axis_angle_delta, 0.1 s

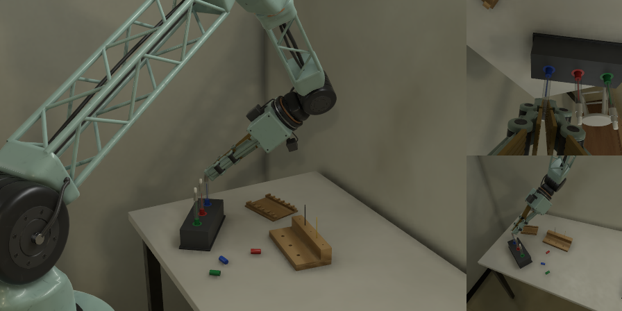R 648 -581 153, 46 59 -66, -79 61 0, 5. Base. Camera -929 69 895, 84 -38 -38, -42 -91 -3

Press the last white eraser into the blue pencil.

position: 0.0 0.0 -0.1; rotation: 0.34 -0.70 -0.62 0.1; gripper: 1.6
base: 0.0 0.0 0.0
